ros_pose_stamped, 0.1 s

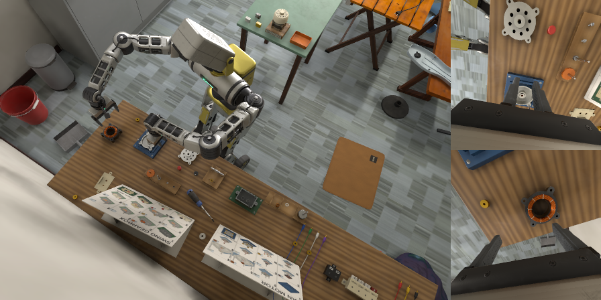R 538 -323 108, -1 0 -100, 99 14 -1, 105. L 428 -9 134, 1 0 -100, 97 25 1, 27. Base. Camera 600 582 1394, -27 -25 -93, -72 69 3
right_pose: {position: {x: 0.5382, y: -0.3227, z: 0.1076}, orientation: {x: -0.657, y: -0.754, z: 0.003, w: 0.001}}
right_gripper: {position: 0.1046}
left_pose: {position: {x: 0.4285, y: -0.0095, z: 0.1343}, orientation: {x: 0.612, y: 0.791, z: 0.002, w: 0.002}}
left_gripper: {position: 0.0267}
base: {forward: 0.0000, left: 0.0000, turn_left: 0.000}

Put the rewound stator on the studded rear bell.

right_pose: {position: {x: 0.5700, y: -0.2976, z: 0.0873}, orientation: {x: -0.619, y: -0.785, z: -0.001, w: -0.001}}
left_pose: {position: {x: 0.4093, y: 0.0433, z: 0.1363}, orientation: {x: 0.612, y: 0.791, z: 0.001, w: -0.002}}
